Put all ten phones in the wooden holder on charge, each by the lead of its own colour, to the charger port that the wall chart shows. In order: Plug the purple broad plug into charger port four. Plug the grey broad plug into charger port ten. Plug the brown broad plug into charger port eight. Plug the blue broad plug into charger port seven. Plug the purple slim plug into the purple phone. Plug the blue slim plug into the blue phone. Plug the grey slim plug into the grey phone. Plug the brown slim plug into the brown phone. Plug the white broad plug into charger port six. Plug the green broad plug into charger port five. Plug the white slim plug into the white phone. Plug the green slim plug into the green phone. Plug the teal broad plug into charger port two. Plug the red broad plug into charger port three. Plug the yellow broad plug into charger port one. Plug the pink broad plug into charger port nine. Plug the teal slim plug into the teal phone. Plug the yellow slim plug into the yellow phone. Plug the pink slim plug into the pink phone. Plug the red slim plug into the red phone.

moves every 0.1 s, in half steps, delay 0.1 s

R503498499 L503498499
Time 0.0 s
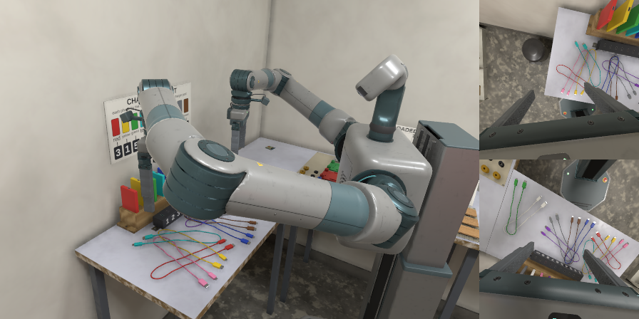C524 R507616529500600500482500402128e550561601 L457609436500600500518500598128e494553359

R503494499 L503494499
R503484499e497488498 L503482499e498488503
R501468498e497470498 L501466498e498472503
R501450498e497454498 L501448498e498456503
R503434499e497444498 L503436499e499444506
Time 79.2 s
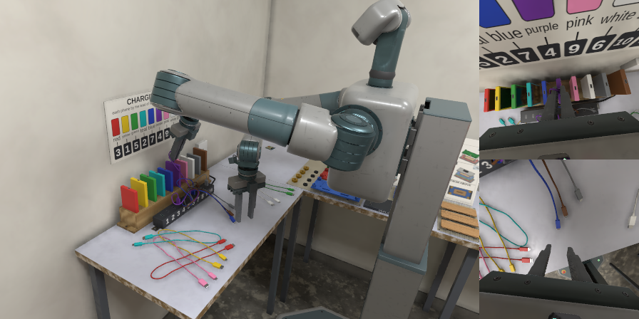C524 R516668500500600500586500551041e538587581 L443633548466592519549500587007e465544454

hold
L502506501
hold
hold
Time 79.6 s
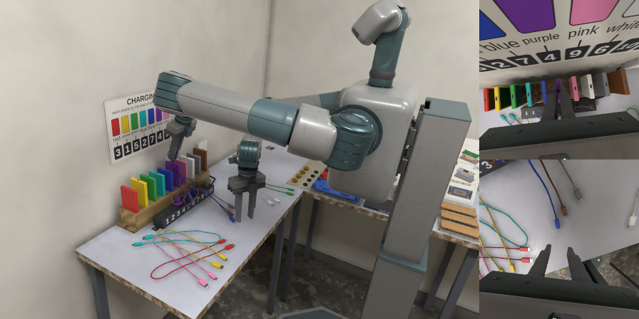C524 R516668500500600500586500551041e538587581 L442633549472595516549500587007e466545456

hold
L503512499
L501520498
L501524498
L503528499
L503526499499500497500
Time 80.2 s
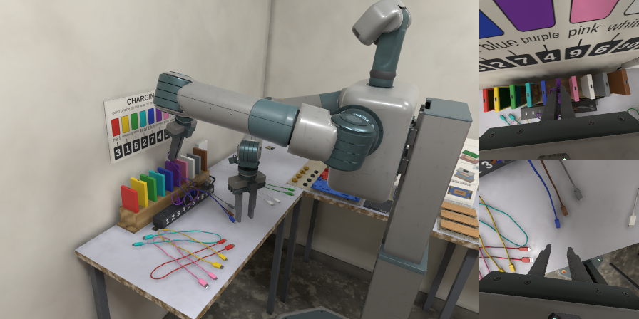C524 R516668500500600500586500551041e538587581 L442634549472595516549500587007e466545457

L503518499
L503510499
L503502499
L504500498
hold
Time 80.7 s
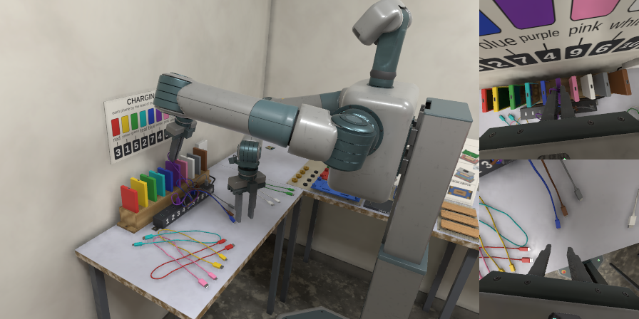C524 R516668500500600500586500551041e538587581 L442634549473595516549500587007e465546457

hold
hold
R497500505500492500483 L503500499500500500511
R489504514500484500500 L503498499
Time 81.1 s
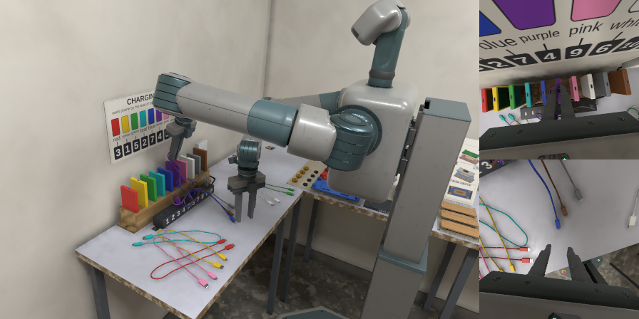C524 R516668500500600500586500551041e538587581 L442634549473595516549500587007e465546456

R477510530500468500500 L504490498
R468516541502454501500 L508474495
R466526545502450501500e508486521 L519452488
R469536540500456500500e509494517 L535436481500500500508
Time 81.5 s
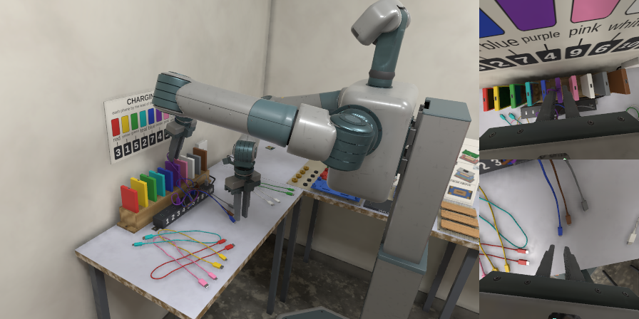C524 R512670505500600500575500566024e538586583 L443633548473595516549500587018e465545456

R481542528500470500500 L557430467
R489542514499482502500 L577438453501500498500e500444458
R497534505 L593458439502502492500e495458443
R501524503 L599478429507502485500
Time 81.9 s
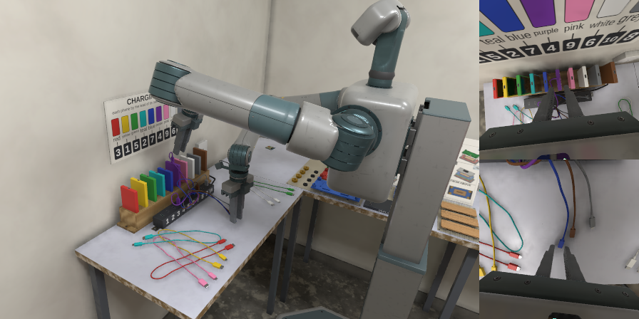C524 R509677509500600500563500577024e539586584 L451623543473595516550499587026e465538451

L590494424511504478500
R500504500500500500476 L578504421516504473500
L568512422520506467500
R501498498 L564516422522506464500
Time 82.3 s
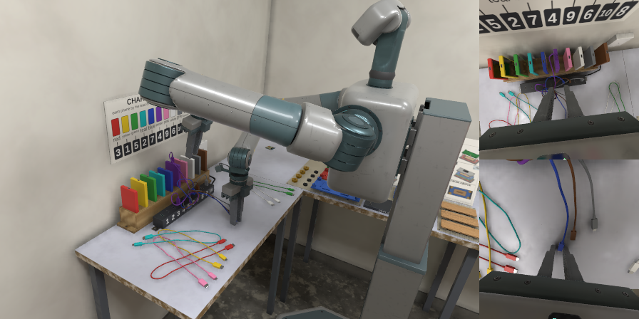C524 R508679509500600500563500578012e540588585 L465622532483596523551488585026e463535437

R501488498 L563514423522506464500
R502472501499498502500 L563514423520506463500
R498450503495492504500 L561512425522506464500e504550377
R494434510490484508500 L561512425522506464500e511554373
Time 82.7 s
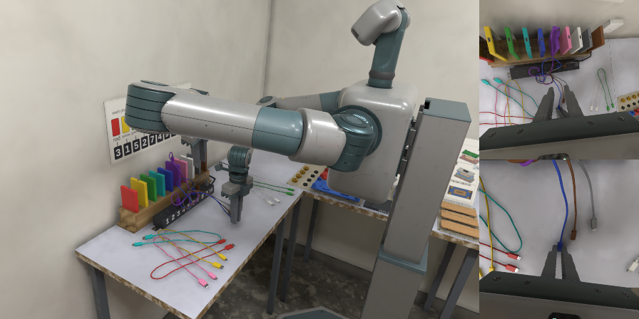C524 R508677509500600500562501578011e540587585 L474624519503594535549469581026e461543416

R484428519482466515500 L560510427521506466500
R477432526475448522500 L557510429520506467500
R468436534467434532500 L548508440516506473500
R465442539465426539500e595480606 L539506454513504478500
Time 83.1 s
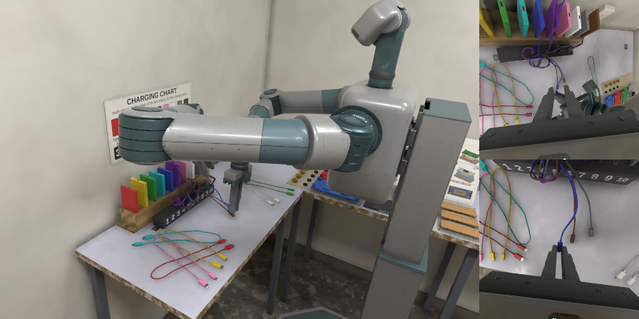C524 R505666512492599489545513588011e544581593 L483626508520587545544451575026e463551396

R461442542464422548500e604486602 L527504470509502485500
R463440543465422554500e610492597
R461440542468424560500e610502585 L512502500
R461440542472428562500e601496572 L512504512
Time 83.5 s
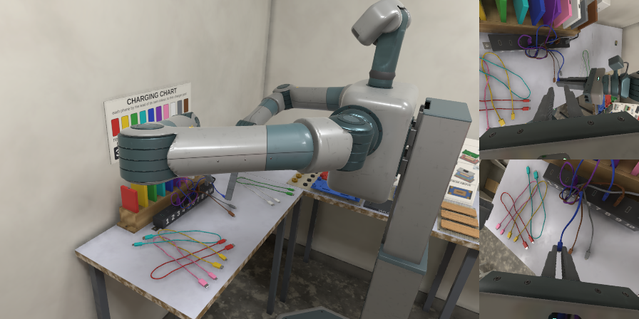C524 R499657518478591464500536593011e559578609 L487627503528583549541444572026e466556386

R464444541477436565500e590496559 L518510527
R467446539480444565500 L524518542
R468450534482450564500 L525526555
R465452530484452565500e573562523 L517532564
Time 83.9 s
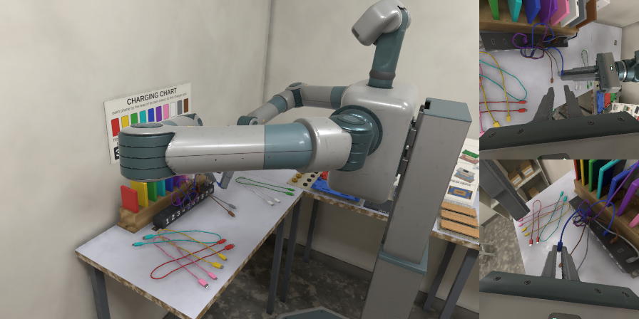C524 R493649524466575443455540580011e574577619 L489629507528583549541444572026e465557390

R465462523487458560500e563590508 L506536564
R469478509490470548500e544596494 L497536556
R476492497494480534500e523580486 L490532543
R485500491 L490524529
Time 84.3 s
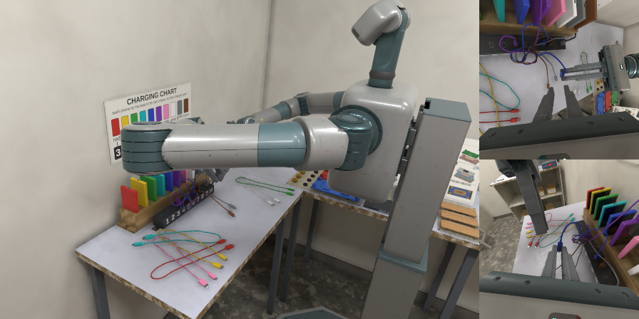C524 R488643528460560431429528565011e584588622 L490635517529583549541444572026e462560401

R490502489 L491514518
hold
hold
hold
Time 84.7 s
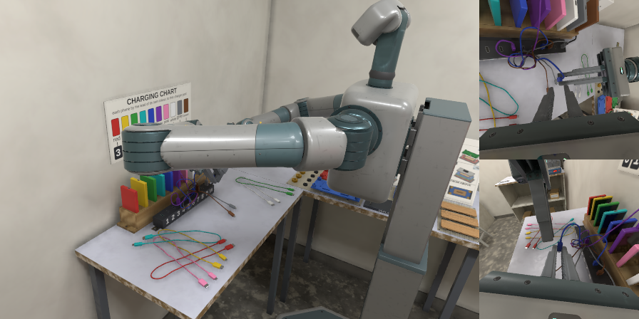C524 R486644527458557429426524563011e585594620 L488637520528583549541443572026e461562405

hold
L503500499500500500511
hold
hold
hold
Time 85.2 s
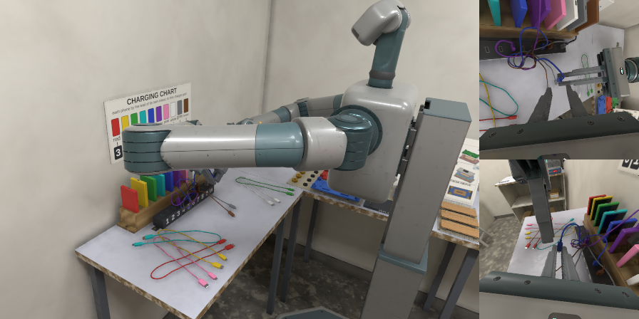C524 R486644526458557429426524563011e585594620 L488638520528582549541443572037e461562405

hold
L500498500
L498500503
L494502510
L487506518
L483510525e496506530
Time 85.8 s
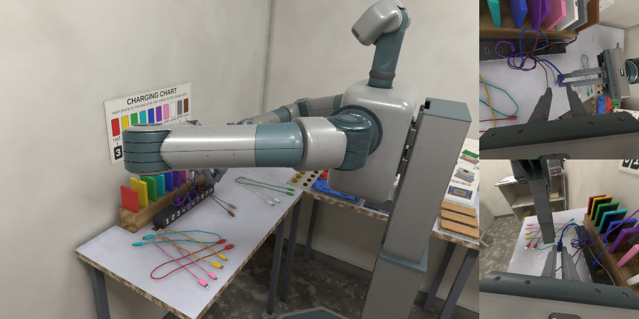C524 R486644526458557429426524563011e585594620 L488638521528582549541443572037e461562405

L482510526
L485510521
L489506514
R504498498 L493504508
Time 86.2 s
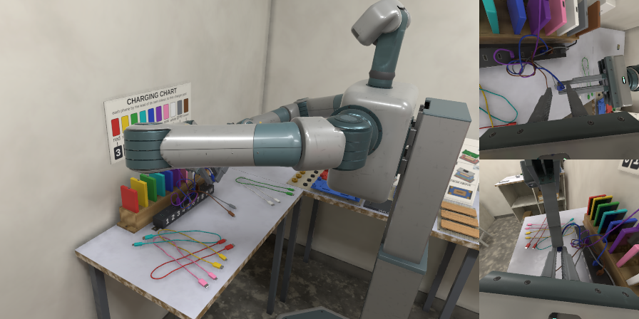C524 R486644527459557429426524563011e585594620 L485640525529583549541443572037e460563409

hold
hold
hold
L503498499500500500463
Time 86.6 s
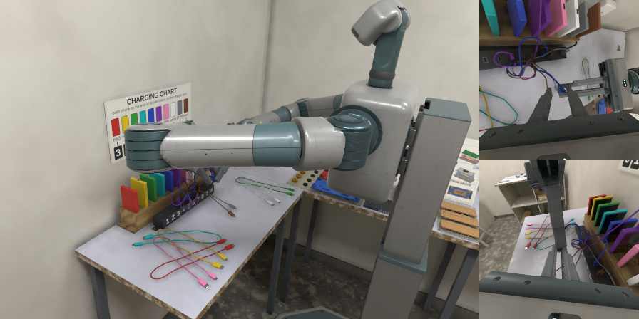C524 R486644526458557429426524563011e585594620 L484640526528582549541443572037e460563410

hold
hold
hold
hold
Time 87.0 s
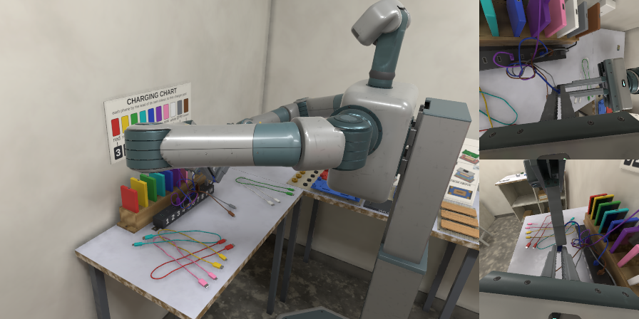C524 R486644526459558429426524562012e584594620 L484640526528583549541443572008e460563411

hold
L501500498500500500518
hold
hold
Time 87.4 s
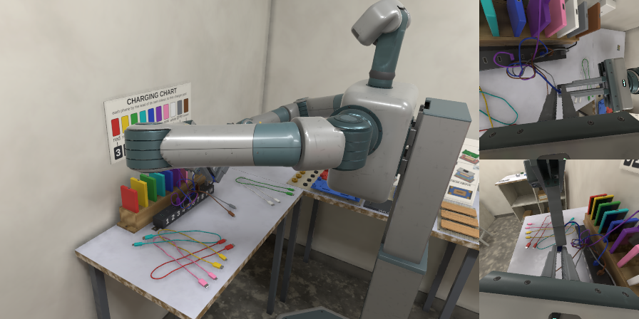C524 R486644526459557429426524563011e584593620 L484640526528583549541444572025e460563411

R503498499499500502500 L503498499
hold
L508496495
L511494490
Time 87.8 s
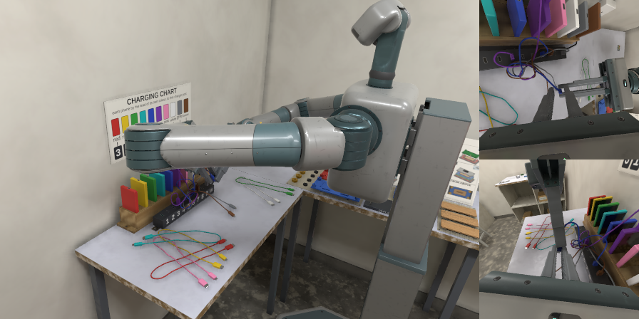C524 R486644526458556429426524562011e585594620 L484640526528583549541444572026e460563410

L519490481
L525488473
L529484468
L529484468502500501500
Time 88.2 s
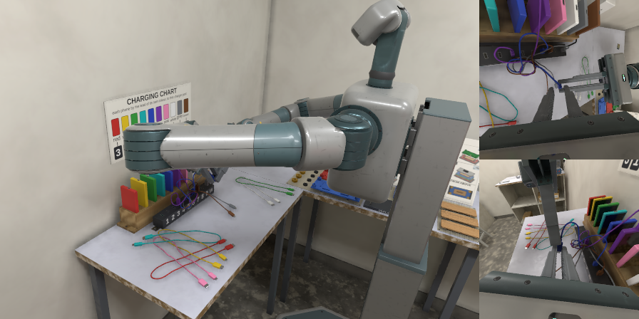C524 R486644526458556429426524562011e585594620 L486639523528583549541444572026e460563408

L519488476
hold
L502498497
L496500502
